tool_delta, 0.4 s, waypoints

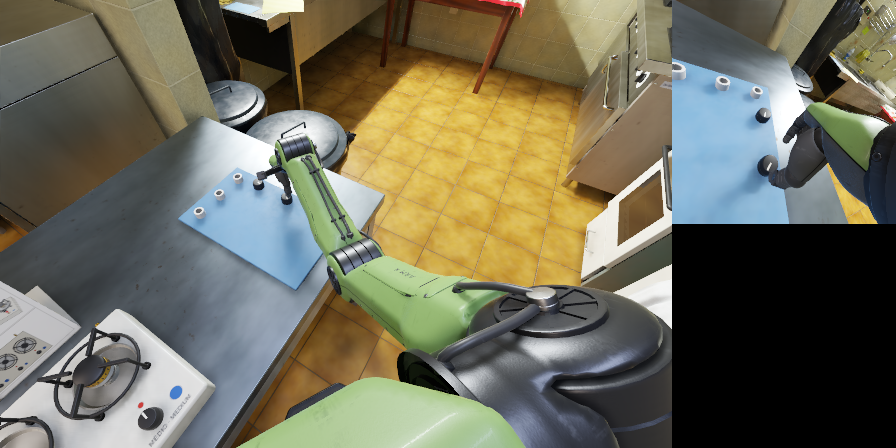R -148 601 562, 0 100 -1, -46 1 89, 31, tips 15 15 124, 15 79 125, 6 43 74, -10 40 66. Base. Head -26 54. Camera 672, 0 81 58, 100 0 0

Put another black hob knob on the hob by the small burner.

R501500543499499499501t500500500i500500500m500500500r500500499 B500500500 E500500
